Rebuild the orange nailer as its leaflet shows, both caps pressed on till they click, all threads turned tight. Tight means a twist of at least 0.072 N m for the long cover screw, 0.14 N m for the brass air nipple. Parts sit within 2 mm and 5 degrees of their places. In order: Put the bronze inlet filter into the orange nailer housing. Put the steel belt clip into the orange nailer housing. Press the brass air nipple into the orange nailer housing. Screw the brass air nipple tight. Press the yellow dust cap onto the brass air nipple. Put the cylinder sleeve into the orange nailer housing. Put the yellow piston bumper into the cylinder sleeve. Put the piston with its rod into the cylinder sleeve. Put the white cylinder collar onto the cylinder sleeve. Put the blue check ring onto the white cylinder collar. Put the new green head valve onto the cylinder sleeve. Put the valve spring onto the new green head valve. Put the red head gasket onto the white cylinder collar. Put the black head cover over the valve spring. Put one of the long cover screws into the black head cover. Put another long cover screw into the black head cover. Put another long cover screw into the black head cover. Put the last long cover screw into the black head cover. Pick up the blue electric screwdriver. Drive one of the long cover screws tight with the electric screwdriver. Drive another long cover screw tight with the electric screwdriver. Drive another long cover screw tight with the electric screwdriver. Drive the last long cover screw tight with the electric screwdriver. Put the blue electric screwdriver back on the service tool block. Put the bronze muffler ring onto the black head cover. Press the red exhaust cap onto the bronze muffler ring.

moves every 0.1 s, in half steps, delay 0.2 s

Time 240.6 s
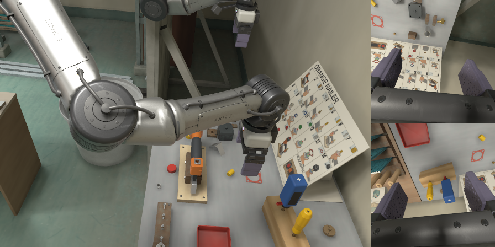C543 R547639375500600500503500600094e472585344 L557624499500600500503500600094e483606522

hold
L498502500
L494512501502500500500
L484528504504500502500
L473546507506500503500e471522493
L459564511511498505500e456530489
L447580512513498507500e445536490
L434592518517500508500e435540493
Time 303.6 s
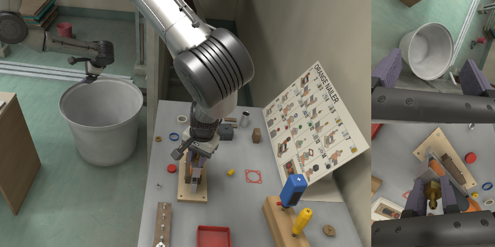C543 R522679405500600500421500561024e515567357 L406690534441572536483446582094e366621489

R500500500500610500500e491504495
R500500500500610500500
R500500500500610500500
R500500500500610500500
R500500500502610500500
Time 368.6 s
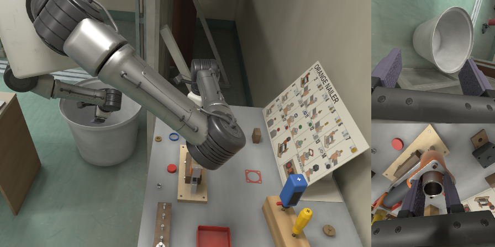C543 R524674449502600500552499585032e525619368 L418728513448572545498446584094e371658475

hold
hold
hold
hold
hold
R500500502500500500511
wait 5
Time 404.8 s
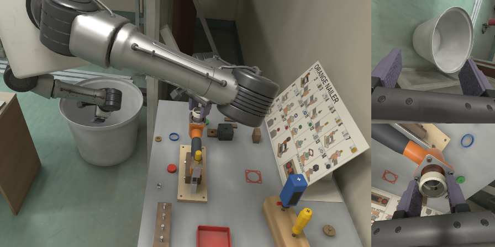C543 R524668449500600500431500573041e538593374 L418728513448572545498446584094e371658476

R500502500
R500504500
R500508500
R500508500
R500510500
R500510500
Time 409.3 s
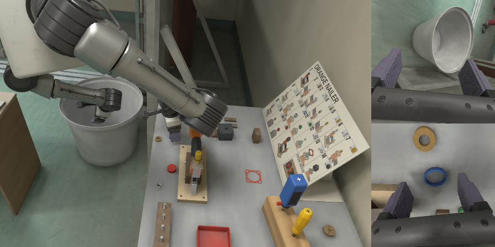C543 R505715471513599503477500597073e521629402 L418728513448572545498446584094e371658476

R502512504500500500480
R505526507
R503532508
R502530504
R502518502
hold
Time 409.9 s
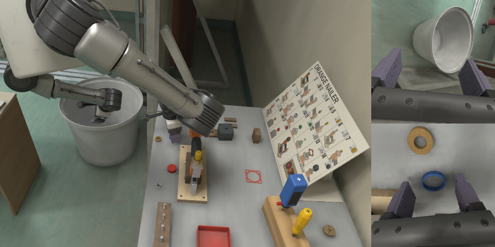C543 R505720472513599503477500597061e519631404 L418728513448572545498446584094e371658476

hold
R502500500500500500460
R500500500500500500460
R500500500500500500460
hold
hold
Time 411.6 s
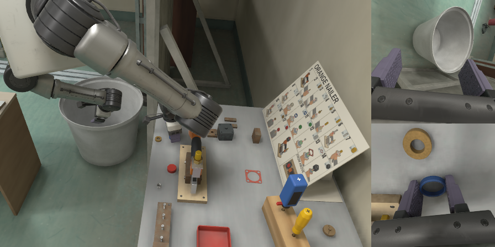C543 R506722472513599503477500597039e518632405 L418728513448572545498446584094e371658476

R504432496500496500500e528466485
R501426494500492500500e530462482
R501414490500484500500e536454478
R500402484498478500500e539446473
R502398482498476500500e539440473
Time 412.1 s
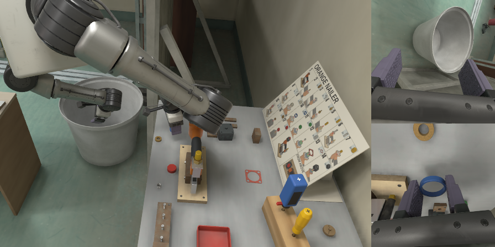C543 R506709471514599504474500597039e524625401 L418728513448572545498446584094e371658476

R502398482500476500500e535438474
R500398482500476500500e531438474
R505400477498476500500e529436471
R528422463498474502500e525434453
R553448450498474502500
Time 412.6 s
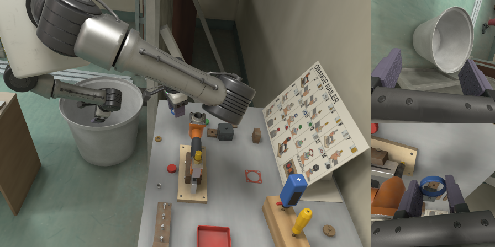C543 R506681467513599507454500589039e534609394 L418728513448572545498446584094e371658476

R568468440500474500500
R572482439500478500500
R555502453500484500500
R533518474500490500500
R515516490
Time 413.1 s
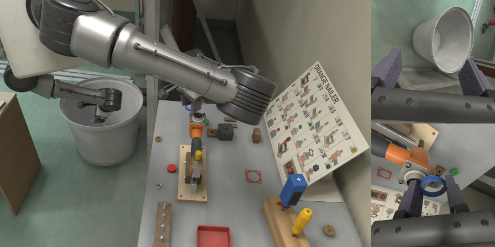C543 R520667453510599509435500576039e538594376 L418728513448572545498446584094e371658476

hold
hold
hold
R498500500
R498502500
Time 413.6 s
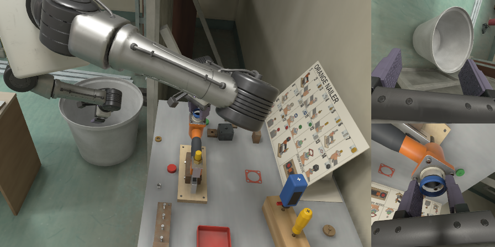C543 R525670450510599509431500573039e537593371 L418728513448572545498446584094e371658476

R498506498
R498508498
R500510500
R500510500
R500510500
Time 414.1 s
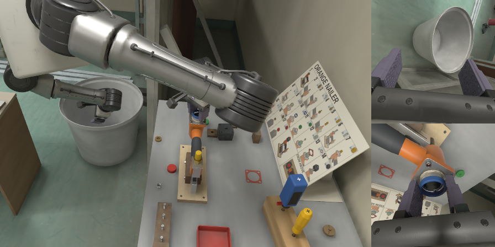C543 R524671449510599509431500573039e537594371 L418728513448572545498446584094e371658476

R500510500
R500510500
hold
hold
hold
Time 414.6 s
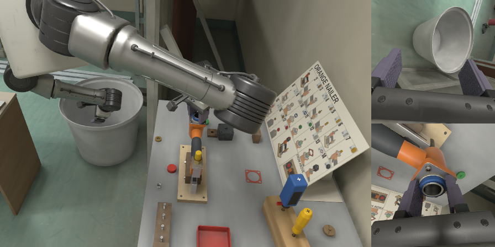C543 R524674449510599509431500573039e537596372 L418728513448572545498446584094e371658476

R500500500500500500511
hold
hold
hold
hold
hold
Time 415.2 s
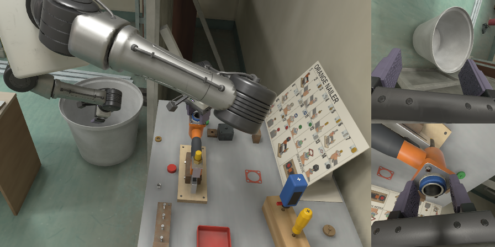C543 R524674449510599509431500573050e537596372 L418728513448572545498446584094e371658476

R500486502500498500520e504486504
R500460504500496500500
R509456527498492502500
R521478564496486502500
R527500594496480502500
R528512602496478504500
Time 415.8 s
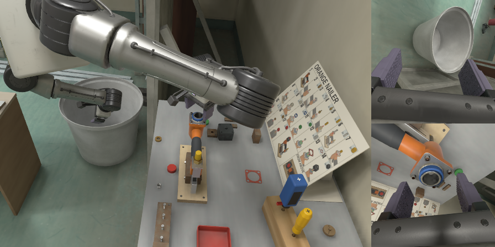C543 R525668451509599509429500571070e538592373 L418728512448572545498446584094e371658476

R529528591494476505500
R525550578494476503500e494520591
R520570566496478502500
R516584555496478502500
R513592547494478501500
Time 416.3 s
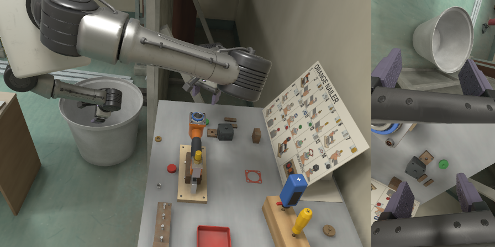C543 R532673476504600506416500554070e539595399 L418728513448572545498446584094e371658476

R513594545496480500500
R513592545496480502500
R513592541496480502500e448554576
R510584531496484500500
R506568515498492498500
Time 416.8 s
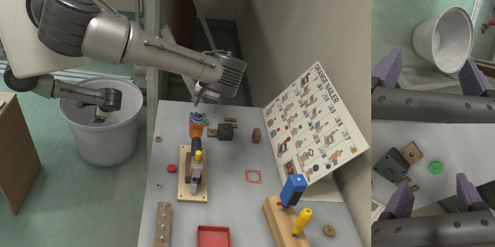C543 R536697490500600502407500537070e530609419 L418728513448572545498446584094e371658476

R502544504
R502520498
hold
hold
hold
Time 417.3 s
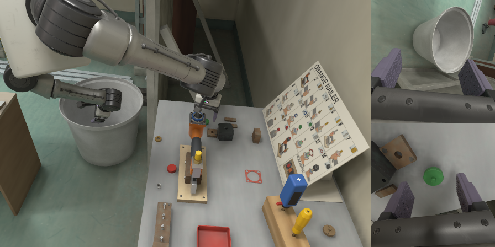C543 R537712494500600500404500530070e520619430 L418728513448572545498446584094e371658476

R500520502500500500480
R503536506
R499542506
R500538502
R502524500
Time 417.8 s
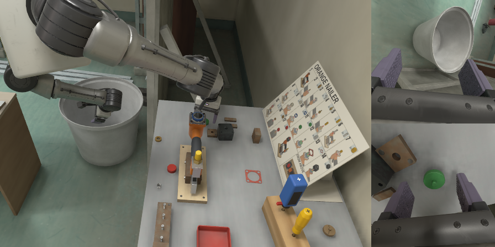C543 R538716495500600500405500530070e517621433 L418728513448572545498446584094e371658476

hold
hold
R500498500500500500460
R500500498500500500460
R500500498500500500460
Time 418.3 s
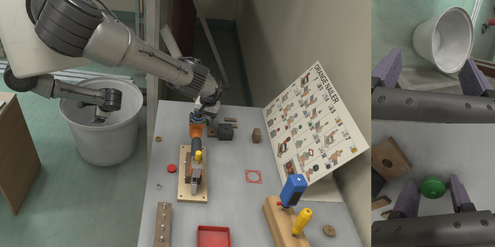C543 R538721495500600500405500530050e511625436 L418728513448572545498446584094e371658476

R500500500500500500490
R500500500500500500490
R500500500500500500490
hold
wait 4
R500476502
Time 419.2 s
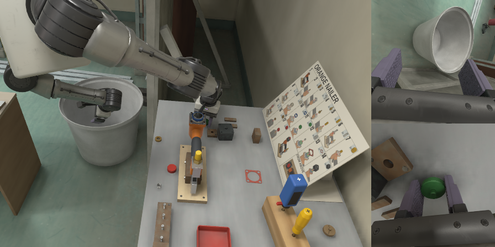C543 R538721495500600500405500530036e512625436 L418728513448572545498446584094e371658476

R500452502
R504438500e551456468
R502438496e549454470
R496438486e548454462
R491436475
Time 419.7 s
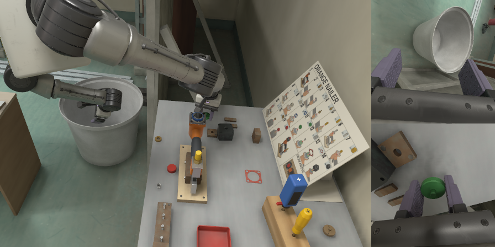C543 R538711495501600500404501530036e519619431 L418728513448572545497446584094e371658476

R487432455
R483430440
R480428432
R478428430
R478430430e529448422
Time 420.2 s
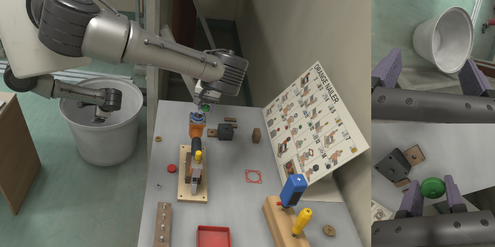C543 R535693484501600500405500530036e532606416 L418728513448572545497446584094e371658476

R478430428e524446425
R480430428
R479434426
R477444422
R475460420
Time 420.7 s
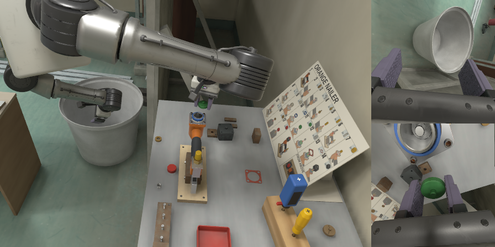C543 R529673465500600500405500530036e540593394 L418728513448572545498446584094e371658476

R481490438
R488512463
R494514485
hold
hold
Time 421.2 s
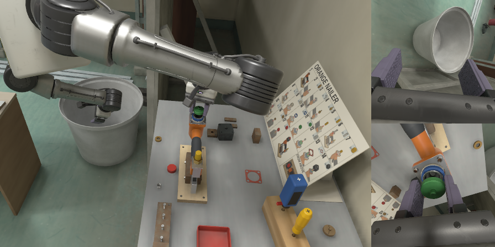C543 R524668450500600500405500530036e540588377 L418728513448572545498446584094e371658476

hold
R500502500
R500504500
R500504500
R500506500
R500508500
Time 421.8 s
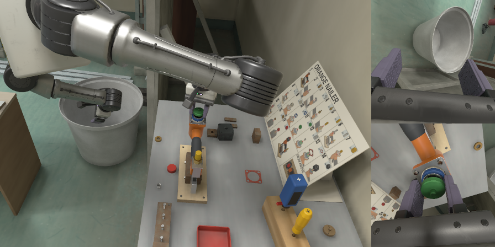C543 R524669449500600500405500530036e539588377 L418728513448572545498446584094e371658476

R500508500
R500508500
R500508500
R500508500
hold
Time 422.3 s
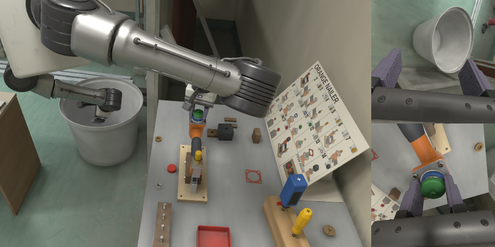C543 R524671449500600500405500530036e539590377 L418728513448572545498446584094e371658476

R500500500
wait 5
R500500500500500500511
hold
hold
hold
hold
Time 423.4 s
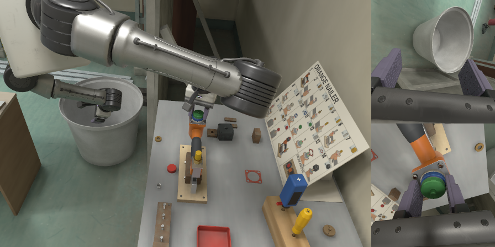C543 R524671449500600500405500530044e539590377 L418728513448572545498446584094e371658476

R500482500
R500456500
R493440491498500500500
R481440476496502500500
R463464456494506503500
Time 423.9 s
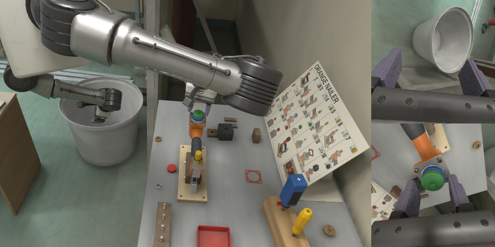C543 R524665449500600500405500530047e539588376 L418728513448572545498446584094e371658476

R446500434490508503500
R439532424491510505500e485514459
R441552426491510505500
R453568437489510505500
R462582448489512505500
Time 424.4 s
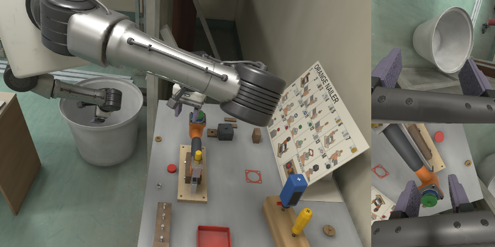C543 R512663434497600493407500536047e537585366 L418728513448572545498446584094e371658476

R467592455491512505500
R469594459491510505500
R471594459491510505500e487546506
R471592459492510503500
R471592459492510503500
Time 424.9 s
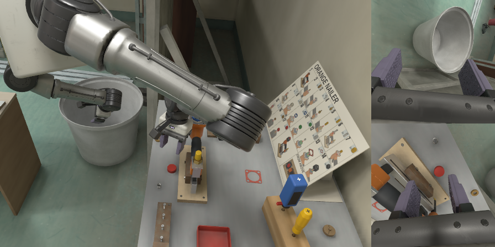C543 R502687420491598484411499545047e533598362 L418728513448572545498446584094e371658476

R469592459491510505500
R476580466493508505500
R485564478
R495538489
R498514496
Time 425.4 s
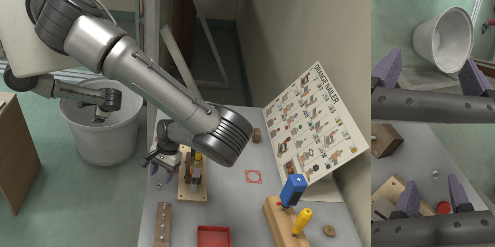C543 R494711410486596478415500553047e527612364 L418728513448572545498446584094e371658476

R500502500
hold
R500500500500500500493
R498508498e503502508
R496522496
R494532497
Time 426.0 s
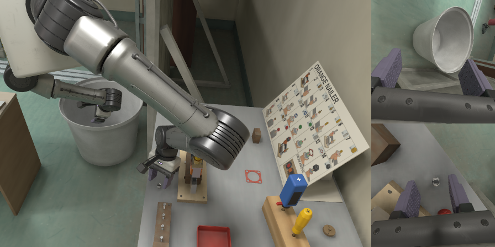C543 R494714409486596478415500553047e526615364 L418728513448572545498446584094e371658476

R491534493
R495524494500500500493
R500510498
R500502500500500498493
hold
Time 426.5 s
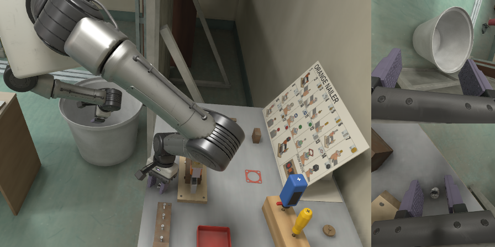C543 R492721408486596478415500553034e524618366 L418728513448572545498446584094e371658476

R498500500500500500493
hold
R502500500500500500493
hold
R500500500500500500494
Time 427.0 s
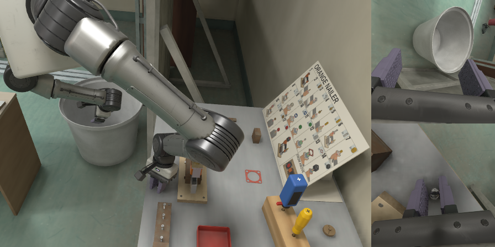C543 R492721408486597478415500553020e524619367 L418728513448572545498446584094e371658476

hold
hold
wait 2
R500474500
R500448500
R502436500
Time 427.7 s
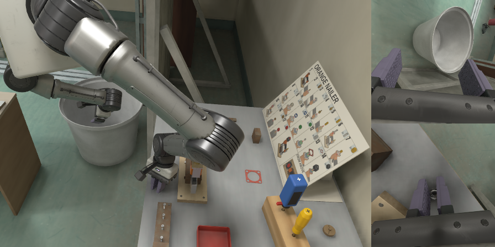C543 R492721408486597478415500553014e524619367 L418728513448572545498446584094e371658476

R504434502e514460482
R510432513e517460490
R519430526e520460498
R531426541e523460509
R540422554e526458519
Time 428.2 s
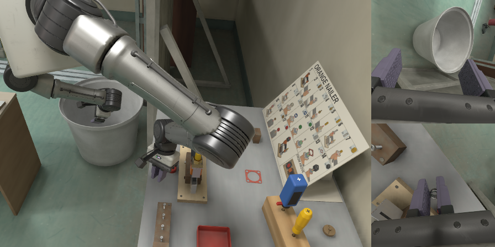C543 R493705409487597478415500553014e528609362 L418728513448572545498446584094e371658476

R545422559e525460525
R543422560e525458527
R543422560
R545422559
R545422559
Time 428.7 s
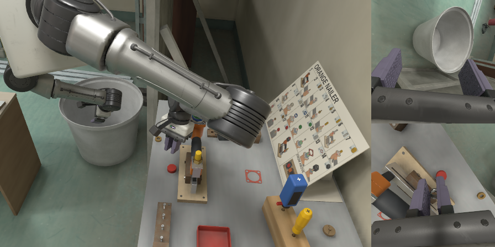C543 R504684423486597478415500553014e534598366 L418728513448572545498446584094e371658476

R545424559
R549436563
R551454563500498500500e516468551
R540490550e509490545
R526518531e502512532
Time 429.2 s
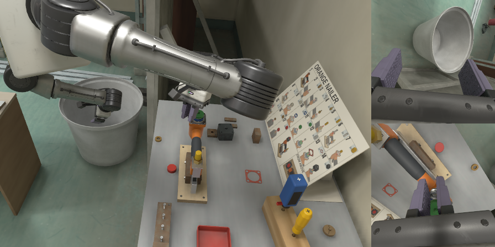C543 R516664439486596478415500553014e539588376 L418728513448572545498446584094e371658476

R510522513e500512516
R504508504500500500500
hold
R500500500
hold
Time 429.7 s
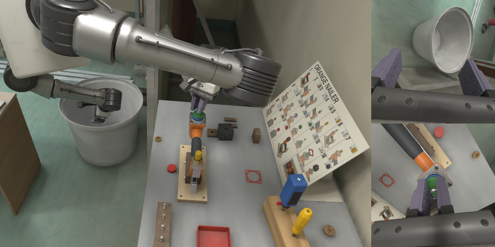C543 R522664447486596477415500552014e541587383 L418728513448572545498446584094e371658476

hold
R500502500
R500504500
R500508500
R500510500
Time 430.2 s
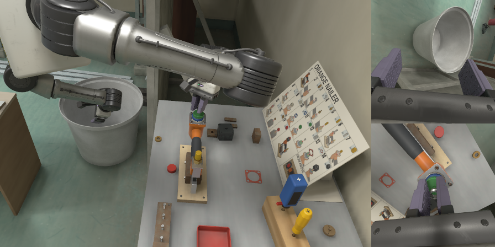C543 R522664447486596477415500552014e541588383 L418728513448572545498446584094e371658476

R500510500
R500512500
R500512500
R500512500
R500508500
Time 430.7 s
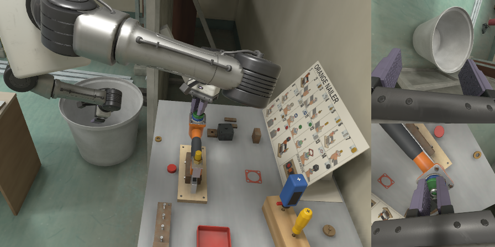C543 R522667447486596477415500552014e540589384 L418728513448572545498446584094e371658476

R500500500
hold
hold
hold
hold
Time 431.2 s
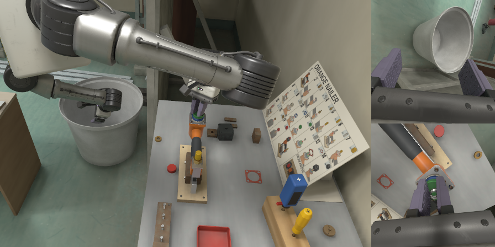C543 R523668447486596477415500552014e540590384 L418728513448572545498446584094e371658476

hold
R498500500500500500511
hold
hold
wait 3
R500494500500500500540
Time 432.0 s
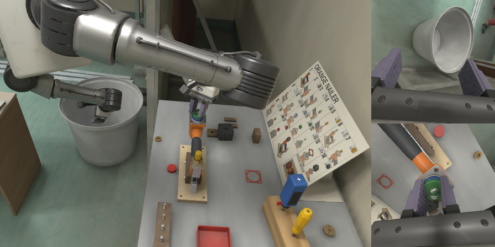C543 R522668447486596477415500552025e540590384 L418728513448572545498446584094e371658476

R502470498500498500540
R510448497502496498540
R543460485504490498540
R577488471508486497540
R590524464510482497500
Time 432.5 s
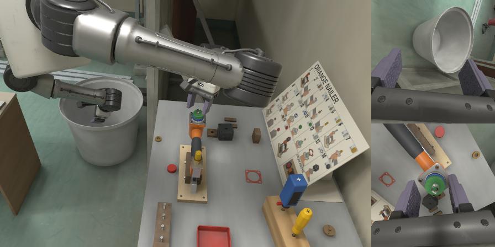C543 R523662447487597478414500551051e541587382 L418728513448572545498446584094e371658476

R587548466509482495500
R577568471510482497500e495518489
R570580476510482497500
R568584476509482495500
R566584474510482497500
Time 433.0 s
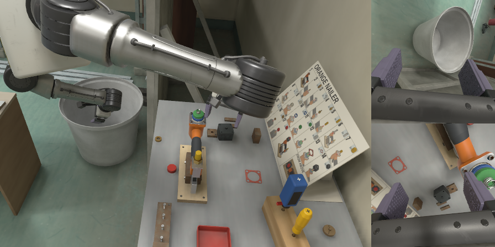C543 R545669438493598484407499537091e539587374 L418728513448572545498446584094e371658476

R568584476510482497500
R568584476510482497500
R566584476510482497500
R566584476509482495500
R566584478509482495500e482556540
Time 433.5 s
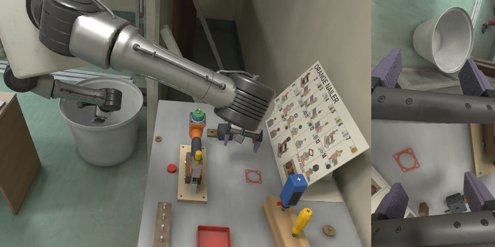C543 R563692432497600492402498520091e537598375 L418728513448572545498446584094e371658476

R560582481510484497500e478560551
R539572488508490497500e478558551
R517560494
R504536500500498498500
hold
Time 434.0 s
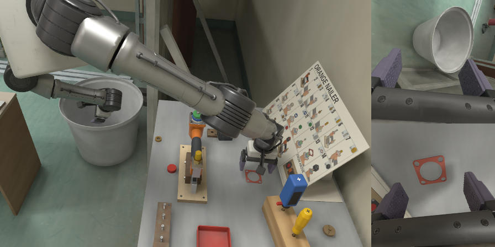C543 R579713426499600500400499506091e532613387 L418728513448572545498446584094e371658476

hold
hold
R500518500500500500493
R500534502
R496528502
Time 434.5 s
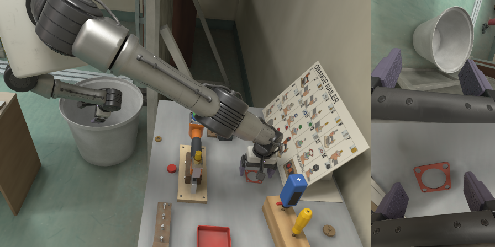C543 R580717426500600500400500505091e530617390 L418728513448572545498446584094e371658476

hold
hold
R502498500500502500493
hold
R498500502500500500494
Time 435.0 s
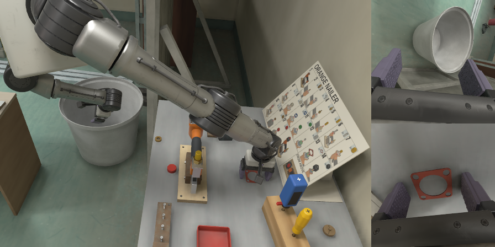C543 R580722426500600500400500505084e527622395 L418728513448572545498446584094e371658476

R500500500
hold
hold
hold
R500502500
